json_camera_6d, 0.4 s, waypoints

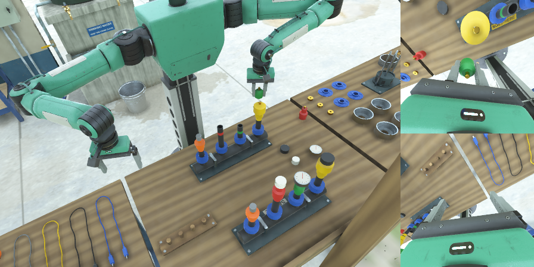R -257 109 852, 12 69 72, -99 13 3, 108. L 262 -179 1158, 10 68 72, -99 0 14, 35. Base. Camera 983, -11 -68 -72
{"right": {"position": [-0.257, 0.109, 0.852], "rotation": [0.070, 0.716, -0.694, -0.991, 0.130, 0.035], "gripper": 0.108}, "left": {"position": [0.262, -0.179, 1.158], "rotation": [-0.101, 0.729, -0.677, -0.990, -0.004, 0.143], "gripper": 0.035}, "base": [0.000, 0.000, 0.000]}

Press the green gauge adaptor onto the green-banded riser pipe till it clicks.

{"right": {"position": [-0.258, 0.110, 0.851], "rotation": [0.070, 0.710, -0.701, -0.992, 0.123, 0.026], "gripper": 0.108}, "left": {"position": [0.199, -0.149, 1.073], "rotation": [-0.137, 0.726, -0.674, -0.986, -0.034, 0.163], "gripper": 0.025}, "base": [0.000, 0.000, 0.000]}
